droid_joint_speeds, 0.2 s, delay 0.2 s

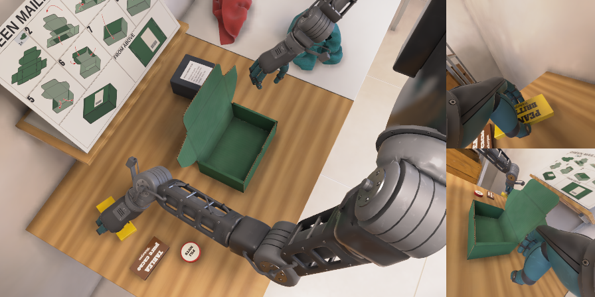R joints 57 62 -107 113 8 -18 55, 403 -166 135, 10 9 -99, 66 74 14, 41, tips 15 19 124, 21 75 125, 4 75 125, -13 76 122. L joints 15 12 -9 69 -29 -62 94, 597 388 78, 28 1 -96, -32 -94 -11, 46, tips 15 -16 124, 24 -76 125, 7 -77 125, -10 -41 59. Torso joints 552. Base. Camera 161 483 1138, 23 -36 -91, -88 -47 -4

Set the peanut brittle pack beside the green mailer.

[-0.01, 0.01, 0.00, 0.01, -0.01, 0.00, 0.00, 0.57, 0.000, 0.000, 0.000, 0.000, 0.000, 0.000, 0.000, 0.000, 0.000, 0.000, 0.000, 0.000, -0.05, 0.01, 0.00, 0.06, 0.01, -0.02, -0.04, 0.68, 0.000, 0.000, 0.000, 0.000, 0.000, 0.000, 0.000, 0.000, 0.000, 0.000, -0.003, -0.005, 0.000, 0.000, 0.000, 0.00]
